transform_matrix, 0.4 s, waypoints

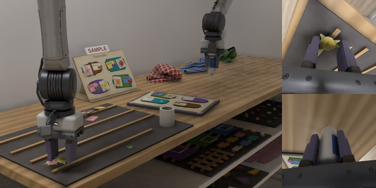R 93 -334 109, 0 0 -100, -92 -39 0, 31. L 27 578 46, 0 0 -100, 94 35 0, 36. Base. Camera -656 1204 441, 57 -78 -26, -81 -59 0
right matrix: 0.391 -0.920 -0.001 0.093 -0.920 -0.391 0.000 -0.334 -0.001 0.000 -1.000 0.109; gripper: 0.031
left matrix: -0.346 0.938 0.003 0.027 0.938 0.346 0.001 0.578 0.000 0.003 -1.000 0.046; gripper: 0.036
base: 0.000 0.000 0.000

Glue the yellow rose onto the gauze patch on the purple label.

right matrix: 0.391 -0.920 0.000 0.093 -0.920 -0.391 0.000 -0.334 0.000 0.000 -1.000 0.109; gripper: 0.028
left matrix: -0.430 0.903 -0.007 0.041 0.903 0.430 0.001 0.424 0.004 -0.006 -1.000 0.083; gripper: 0.033
